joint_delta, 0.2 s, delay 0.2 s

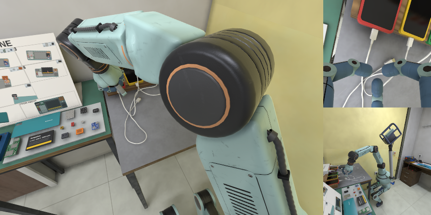R joints -27 18 73 -29 69 136, 582 167 92, 30 -25 -92, -22 -96 18, 17, tips 0 -17 133, 14 8 133, -14 9 133. Torso joints 23. Base. Head -22 47. Camera 97 180 466, 63 -26 -73, -38 -92 0

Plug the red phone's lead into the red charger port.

R503515542496473558501i500500500m500500500 B500500500
